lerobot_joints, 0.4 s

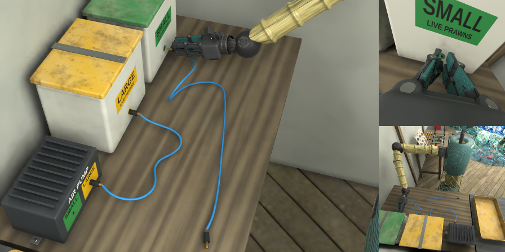R joints 116 61 33 102 -27 30 136, 897 -453 873, 95 13 -27, 13 -99 0, 14. Torso joints 572. Base. Camera 302 726 1933, 29 -61 -74, -90 -43 0
{"j1.pos": 116.3, "j2.pos": 60.6, "j3.pos": 32.6, "j4.pos": 102.3, "j5.pos": -27.5, "j6.pos": 30.1, "j7.pos": 135.9, "grip.pos": 13, "t1.pos": 571.7, "forward.pos": 0.0, "left.pos": 0.0, "turn_left.pos": 0.0}

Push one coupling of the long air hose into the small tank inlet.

{"j1.pos": 115.2, "j2.pos": 59.0, "j3.pos": 33.3, "j4.pos": 100.3, "j5.pos": -27.8, "j6.pos": 29.7, "j7.pos": 137.2, "grip.pos": 0, "t1.pos": 573.4, "forward.pos": 0.0, "left.pos": 0.0, "turn_left.pos": 0.0}
